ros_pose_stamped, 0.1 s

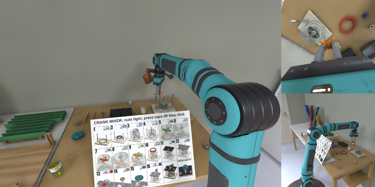R 735 185 984, 0 1 -100, -93 36 0, 26. Base. Camera -66 252 1393, 88 6 -47, 7 -100 -1
pose: {position: {x: 0.7347, y: 0.1847, z: 0.9843}, orientation: {x: -0.564, y: 0.826, z: 0.003, w: 0.000}}
gripper: {position: 0.0257}
base: {forward: 0.0000, left: 0.0000, turn_left: 0.000}

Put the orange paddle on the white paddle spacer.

pose: {position: {x: 0.7796, y: 0.1404, z: 0.9938}, orientation: {x: -0.524, y: 0.852, z: 0.000, w: -0.004}}
gripper: {position: 0.0158}
base: {forward: 0.0000, left: -0.0002, turn_left: 0.000}
